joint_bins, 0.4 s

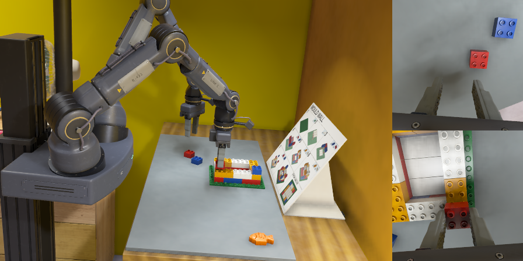R joints -40 66 -7 74 -12 53 41, 476 110 89, 0 0 -100, 7 -100 0, 31. L joints 11 22 -19 119 -21 32 -39, 349 365 100, 0 0 -100, -47 -88 0, 41. Torso joints 549. Base. Camera 475 -1299 666, -6 95 -32, 99 9 7

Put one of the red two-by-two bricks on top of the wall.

129 131 128 128 128 125 128 41 128 128 128 128 128 128 128 94 128 128 128 128
